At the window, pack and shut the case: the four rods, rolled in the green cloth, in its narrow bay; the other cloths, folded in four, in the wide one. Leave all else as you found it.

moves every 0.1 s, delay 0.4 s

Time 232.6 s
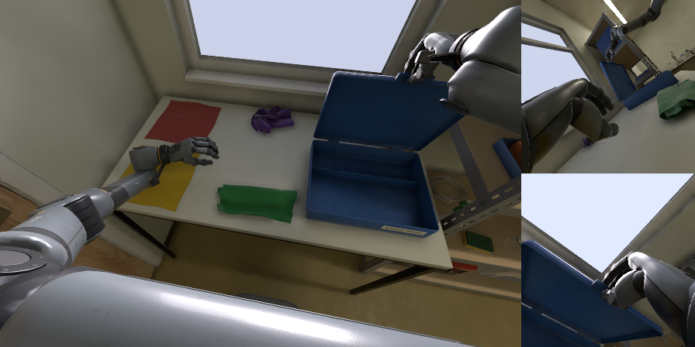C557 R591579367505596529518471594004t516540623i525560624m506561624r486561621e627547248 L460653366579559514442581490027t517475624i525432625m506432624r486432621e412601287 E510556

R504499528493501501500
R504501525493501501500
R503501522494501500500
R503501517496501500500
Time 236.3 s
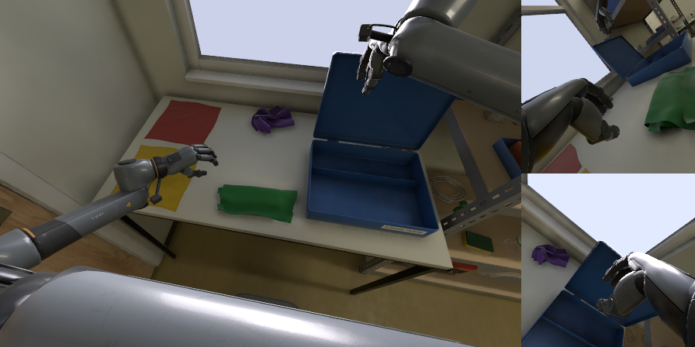C557 R566584367500600502516498599035t517521623i526573624m506574625r485574621e618549270 L460649354550581531432559457036t517479624i526427625m506427624r485427621e387590256 E510556

R476533477 L505499486495490506500
R477532475 L506500487494490506500
R477532475500499501500 L506499487494489505500
R477532475 L505499487494489505500
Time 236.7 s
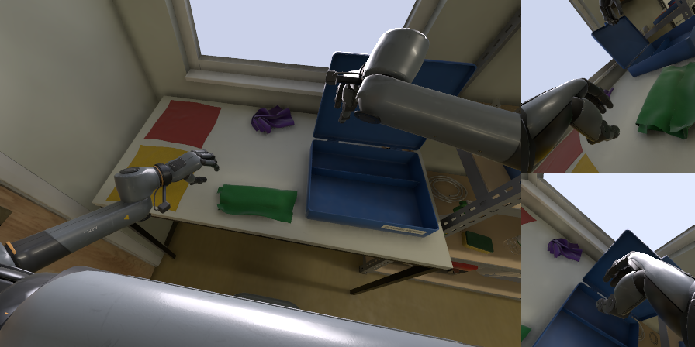C557 R553601358501600501515499599035t517521623i526573624m506574625r485574621e617556271 L461649347535588532436548440036t517479624i526427625m506427624r485427621e384586250 E510556

R478532474 L505500487493490504500e496489509
R479532473e493518501 L506500488493490504500
R479534474500499500500 L505502489493490504500
R480534474 L505504489492490504500
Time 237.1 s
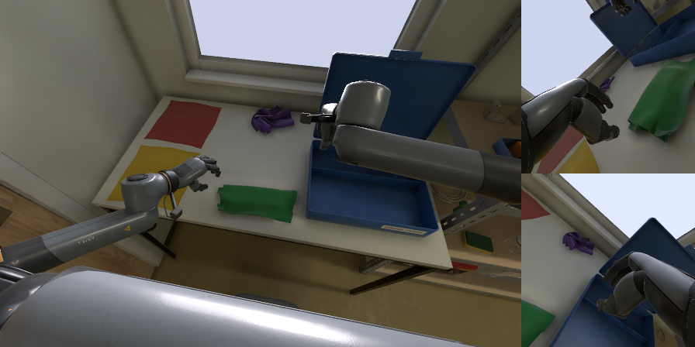C557 R543615347500600500514500599035t517521623i526573624m506574625r485574621e615564271 L463649341522593529443537427036t517479624i526427625m506427624r485427621e382583249 E510556

R482535474 L506506488492489504500
R483536474 L507507489493489503500
R485537475e490520497 L507509489493490503500
R487538476 L506510489492490503500
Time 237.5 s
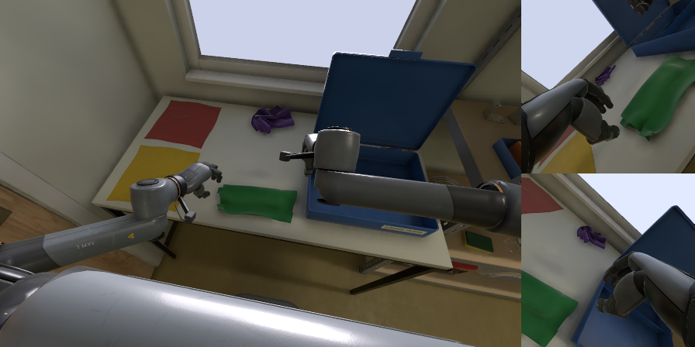C557 R533628336500600501513500599035t517521623i526573624m506574625r485574621e612573271 L464649336513597522453525415036t517479624i526427625m506427624r485427621e381580252 E510556

R488536478 L506510490492490503500
R491534481 L506510492493491502500
R493527485 L506508493495493502500
R495520489 L504506495496495501500
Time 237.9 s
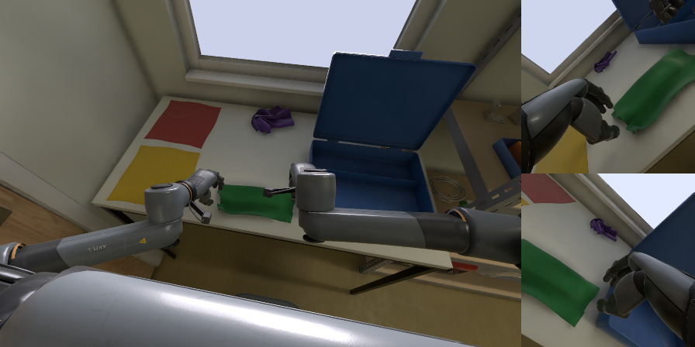C557 R526644325500600500512500599035t517521623i526573624m506574625r485573621e608583269 L467653330505599512467513407036t517479624i526427625m506427624r485427621e383584254 E510556

R498512494e497504500 L502504497
R499505498 L501501499499499500500
R500501500 L500500500
hold
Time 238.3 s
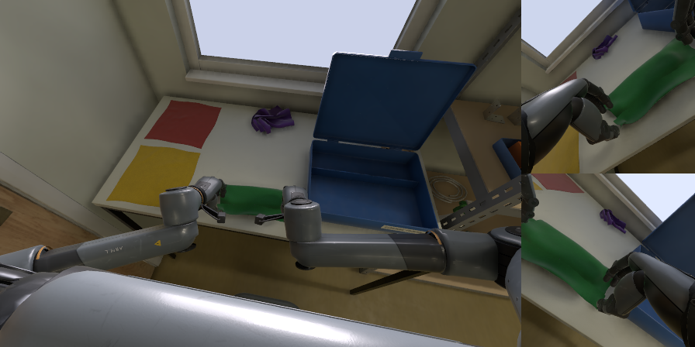C557 R521658317500600501512500599035t517521623i526573624m506574625r485573621e604592266 L469657326501600502479502402036t517479624i526427625m506427624r485427621e387591255 E510556

hold
Rt500501500r500498500 Lt500497500i500501500r500502500
R500501499499500499500t500505500i500498500m500498500 L501501499t500493499i500503500m500502500
R499503499t500500501i500501500m500499500 L502503498t500497500i500501500m500501500
